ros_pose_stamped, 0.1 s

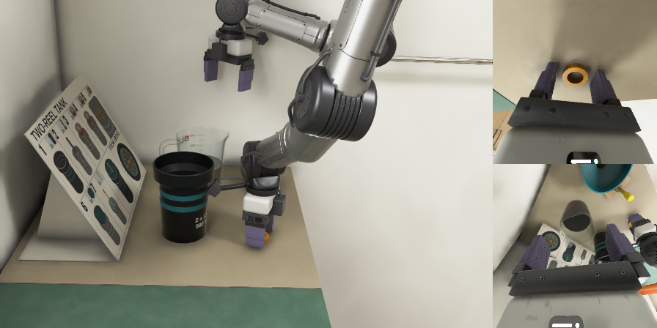R 331 -299 266, 3 1 -100, -83 55 -2, 94. L 224 -24 16, 0 0 -100, -23 -97 0, 59. Base. Camera 195 1024 637, 6 -91 -40, -100 -8 4
right_pose: {position: {x: 0.3309, y: -0.2991, z: 0.2664}, orientation: {x: -0.474, y: 0.880, z: -0.005, w: 0.017}}
right_gripper: {position: 0.0940}
left_pose: {position: {x: 0.2236, y: -0.0243, z: 0.0160}, orientation: {x: -0.993, y: 0.116, z: 0.001, w: 0.000}}
left_gripper: {position: 0.0587}
base: {forward: 0.0000, left: 0.0000, turn_left: 0.000}

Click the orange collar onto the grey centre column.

left_pose: {position: {x: 0.2234, y: -0.0243, z: 0.0163}, orientation: {x: -0.993, y: 0.116, z: 0.001, w: 0.000}}
left_gripper: {position: 0.0240}
base: {forward: -0.0002, left: 0.0000, turn_left: 0.000}
